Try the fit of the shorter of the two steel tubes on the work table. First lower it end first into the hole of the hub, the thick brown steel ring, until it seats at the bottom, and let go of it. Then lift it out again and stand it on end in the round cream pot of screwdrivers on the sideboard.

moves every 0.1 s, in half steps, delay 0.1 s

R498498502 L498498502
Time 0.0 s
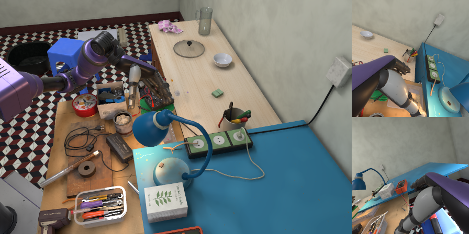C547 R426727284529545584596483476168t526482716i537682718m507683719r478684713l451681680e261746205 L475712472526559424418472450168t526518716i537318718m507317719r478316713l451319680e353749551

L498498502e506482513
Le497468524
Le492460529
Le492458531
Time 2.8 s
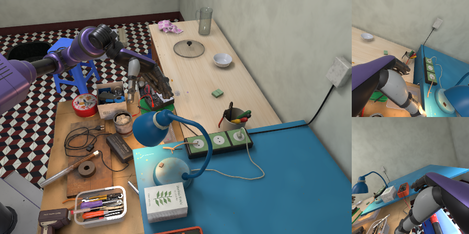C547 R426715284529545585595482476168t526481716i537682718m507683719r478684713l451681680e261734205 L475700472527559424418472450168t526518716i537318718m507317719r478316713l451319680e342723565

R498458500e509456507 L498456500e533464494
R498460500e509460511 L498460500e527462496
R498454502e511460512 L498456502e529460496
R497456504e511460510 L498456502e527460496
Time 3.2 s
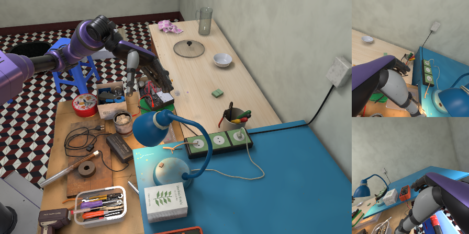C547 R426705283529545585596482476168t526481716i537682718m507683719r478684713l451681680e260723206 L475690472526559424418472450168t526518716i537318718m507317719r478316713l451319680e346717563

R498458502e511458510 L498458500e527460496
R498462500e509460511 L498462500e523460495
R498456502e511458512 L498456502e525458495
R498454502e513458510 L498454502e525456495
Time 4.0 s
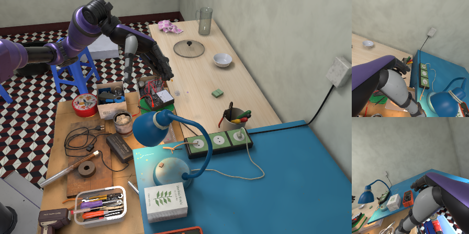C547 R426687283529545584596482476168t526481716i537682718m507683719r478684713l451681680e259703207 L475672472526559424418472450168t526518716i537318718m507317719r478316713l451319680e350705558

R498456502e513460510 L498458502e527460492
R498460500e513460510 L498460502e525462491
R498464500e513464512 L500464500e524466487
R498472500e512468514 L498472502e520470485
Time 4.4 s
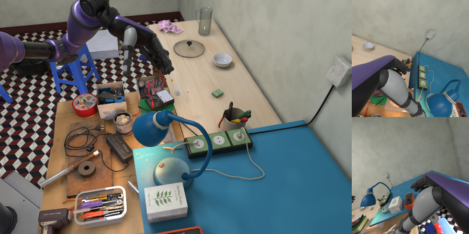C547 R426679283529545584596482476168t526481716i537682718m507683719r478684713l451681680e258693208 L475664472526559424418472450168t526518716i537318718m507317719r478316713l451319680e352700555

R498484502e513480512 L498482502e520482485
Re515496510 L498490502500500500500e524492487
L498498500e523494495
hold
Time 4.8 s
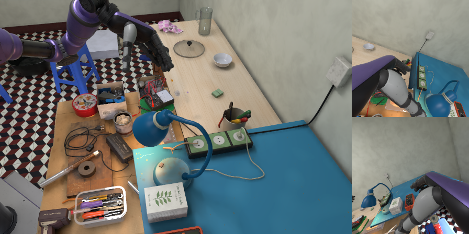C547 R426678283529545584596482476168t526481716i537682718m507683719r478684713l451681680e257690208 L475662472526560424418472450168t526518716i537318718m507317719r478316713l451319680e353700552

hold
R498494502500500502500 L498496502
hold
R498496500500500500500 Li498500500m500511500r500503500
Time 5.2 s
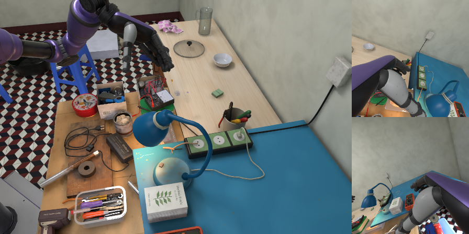C547 R426677283529545584596483476168t526481716i537682718m507683719r478684713l451681680e258690208 L475662472526560424418472450168t526518716i537318718m507317719r478316713l451319680e353700552

Li495500500m500545491r500534500l501514507
Li492500499m501587458r501589476l506562509
Li492500499m503587421r504604424l512604475
Lm504550433r504565411l511590424
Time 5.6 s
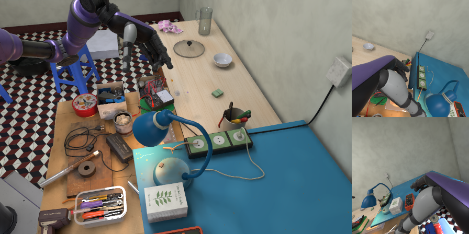C547 R426677283529545584596483476168t526481716i537682718m507683719r478684713l451681680e258690208 L475662472526559424418472450129t526519716i528318718m509410672r480412680l457392685e353700552

Lr502519443l506541425
Lm501503488r501501484l500503455
Lm500501491r501500496l501498490
Lm500500494r501500496l501500497
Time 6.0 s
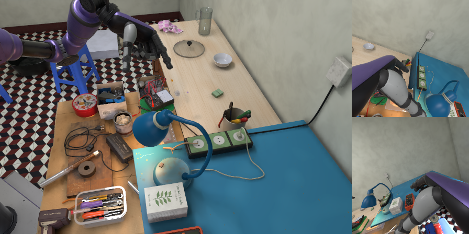C547 R426677283529545584596483476168t526481716i537682718m507683719r478684713l451681680e258690208 L475662472526560424418472450122t526519716i526318717m511424632r483431622l463433608e353700552

Lr500500496l501499497
Lr500500496l500500497
Ll500499498
Lr500499498
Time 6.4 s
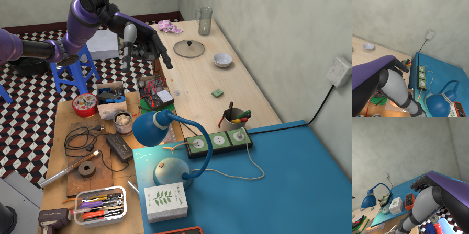C547 R426677283529545584596483476168t526481716i537682718m507683719r478684713l451681680e258690208 L475662472526559424418472450122t526519716i526318717m511424630r483430617l463433605e353700552

R498498502
hold
hold
hold
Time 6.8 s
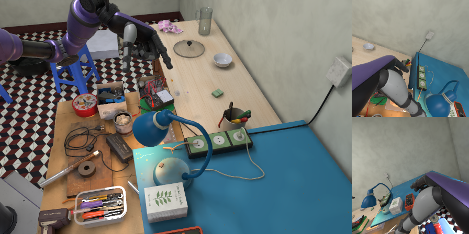C547 R426677283529545584596483476168t526481716i537682718m507683719r478684713l451681680e258690208 L475662472526559424418472450122t526519716i526318717m511424630r483430616l463432605e353700552

hold
hold
hold
hold
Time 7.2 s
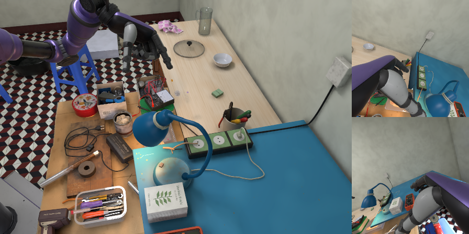C547 R426677283529545584596483476168t526481716i537682718m507683719r478684713l451681680e258690208 L475662472526559424418472450122t526519716i526318717m511424630r483430616l463432605e353700552

hold
hold
hold
hold
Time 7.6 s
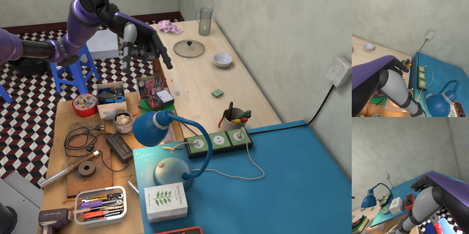C547 R426677283529545584596483476168t526481716i537682718m507683719r478684713l451681680e258690208 L475662472526559424418472450122t526519716i526318717m511424630r483430616l463432605e353700552

hold
hold
hold
hold
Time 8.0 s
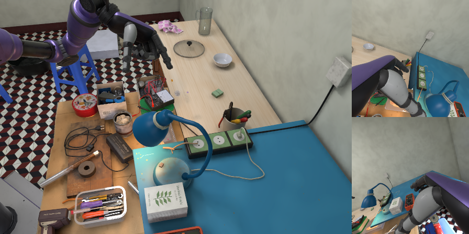C547 R426677283529545584596483476168t526481716i537682718m507683719r478684713l451681680e258690208 L475662472526559424418472450122t526519716i526318717m511424630r483430616l463432605e353700552

hold
hold
hold
hold
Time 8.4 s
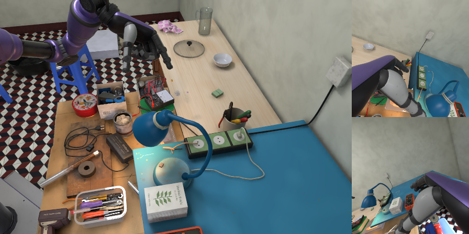C547 R426677283529545584596483476168t526481716i537682718m507683719r478684713l451681680e258690208 L475662472526559424418472450122t526519716i526318717m511424630r483430616l463432605e353700552

hold
hold
hold
hold
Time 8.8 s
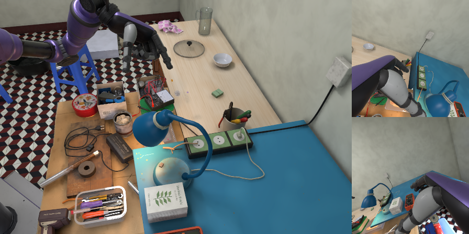C547 R426677283529545584596483476168t526481716i537682718m507683719r478684713l451681680e258690208 L475662472526559424418472450122t526519716i526318717m511424630r483430616l463432605e353700552

hold
hold
hold
hold
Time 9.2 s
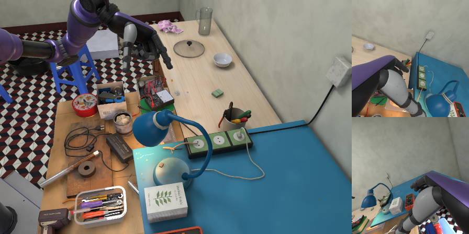C547 R426677283529545584596483476168t526481716i537682718m507683719r478684713l451681680e258690208 L475662472526559424418472450122t526519716i526318717m511424630r483430616l463432605e353700552

hold
hold
hold
hold
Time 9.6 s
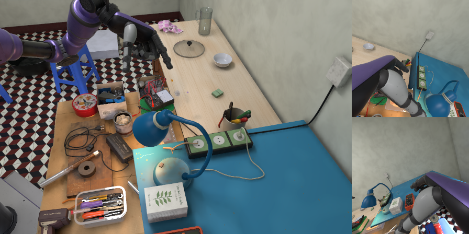C547 R426677283529545584596483476168t526481716i537682718m507683719r478684713l451681680e258690208 L475662472526559424418472450122t526519716i526318717m511424630r483430616l463432605e353700552

hold
hold
hold
hold
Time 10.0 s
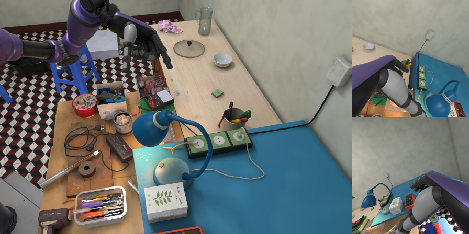C547 R426677283529545584596483476168t526481716i537682718m507683719r478684713l451681680e258690208 L475662472526559424418472450122t526519716i526318717m511424630r483430616l463432605e353700552

hold
hold
hold
hold
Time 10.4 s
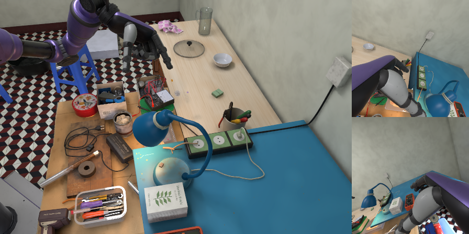C547 R426677283529545584596483476168t526481716i537682718m507683719r478684713l451681680e258690208 L475662472526559424418472450122t526519716i526318717m511424630r483430616l463432605e353700552

hold
hold
hold
hold
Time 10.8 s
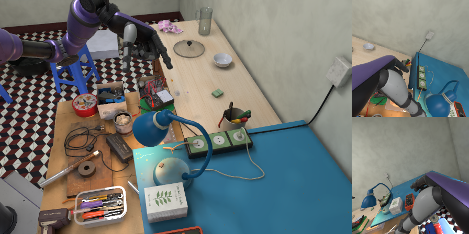C547 R426677283529545584596483476168t526481716i537682718m507683719r478684713l451681680e258690208 L475662472526559424418472450122t526519716i526318717m511424630r483430616l463432605e353700552

hold
hold
hold
hold
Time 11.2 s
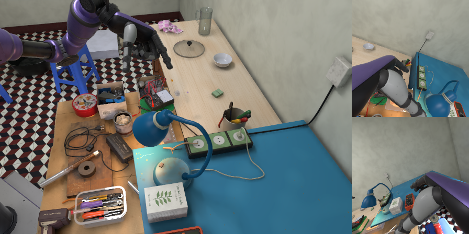C547 R426677283529545584596483476168t526481716i537682718m507683719r478684713l451681680e258690208 L475662472526559424418472450122t526519716i526318717m511424630r483430616l463432605e353700552

hold
hold
hold
hold
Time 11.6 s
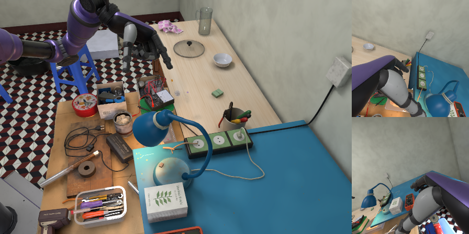C547 R426677283529545584596483476168t526481716i537682718m507683719r478684713l451681680e258690208 L475662472526559424418472450122t526519716i526318717m511424630r483430616l463432605e353700552

hold
hold
hold
hold
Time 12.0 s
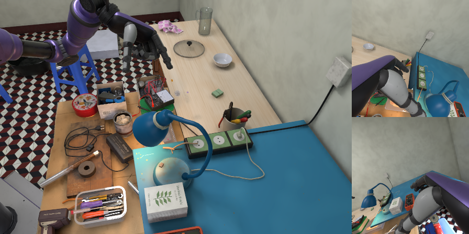C547 R426677283529545584596483476168t526481716i537682718m507683719r478684713l451681680e258690208 L475662472526559424418472450122t526519716i526318717m511424630r483430616l463432605e353700552

hold
hold
hold
hold
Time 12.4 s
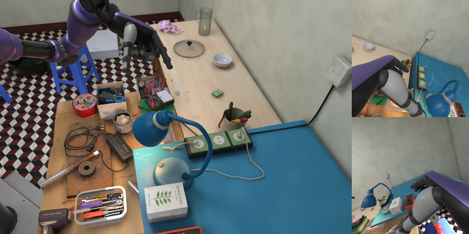C547 R426677283529545584596483476168t526481716i537682718m507683719r478684713l451681680e258690208 L475662472526559424418472450122t526519716i526318717m511424630r483430616l463432605e353700552

hold
hold
hold
hold
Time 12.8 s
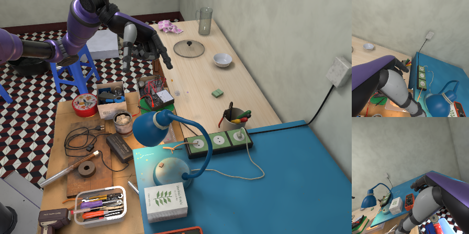C547 R426677283529545584596483476168t526481716i537682718m507683719r478684713l451681680e258690208 L475662472526559424418472450122t526519716i526318717m511424630r483430616l463432605e353700552

hold
hold
hold
hold
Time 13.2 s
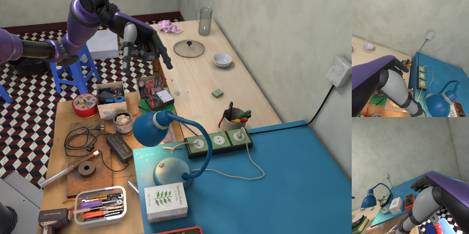C547 R426677283529545584596483476168t526481716i537682718m507683719r478684713l451681680e258690208 L475662472526559424418472450122t526519716i526318717m511424630r483430616l463432605e353700552

hold
hold
hold
hold
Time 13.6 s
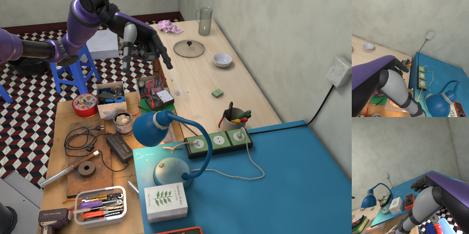C547 R426677283529545584596483476168t526481716i537682718m507683719r478684713l451681680e258690208 L475662472526559424418472450122t526519716i526318717m511424630r483430616l463432605e353700552

hold
hold
hold
hold
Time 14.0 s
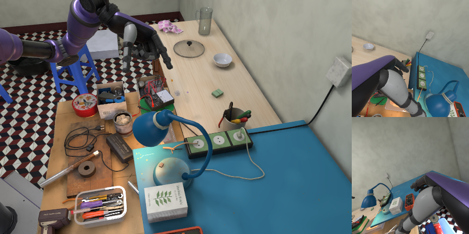C547 R426677283529545584596483476168t526481716i537682718m507683719r478684713l451681680e258690208 L475662472526559424418472450122t526519716i526318717m511424630r483430616l463432605e353700552

hold
hold
hold
hold
